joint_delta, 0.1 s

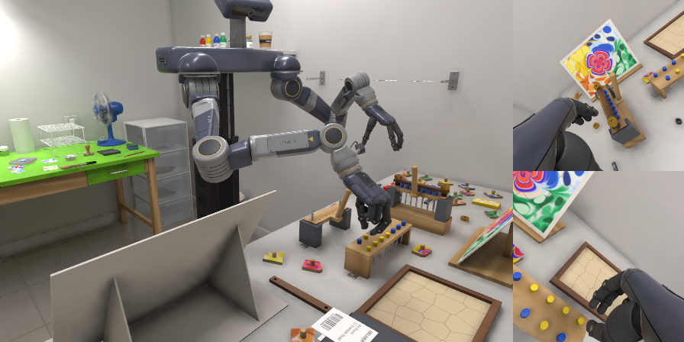R joints 27 62 -73 75 34 -69 43, 633 -118 134, 0 0 -100, 100 2 0, 14, tips 15 33 124, 24 61 125, 6 62 126, -10 40 66, -21 39 60. L joints 67 63 -65 118 51 -92 33, 462 270 250, 0 0 -100, -100 0 0, 96, tips 15 12 123, 21 -106 124, 4 -106 125, -13 -107 122, -28 -104 102. Torso joints 616. Base. Camera 958 -848 509, -67 68 -29, 71 70 -1

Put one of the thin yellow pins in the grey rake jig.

R500471484480475537505501t500500500i500500500m500500500r500500500l500500500 L500499500500500500500500 B500500500
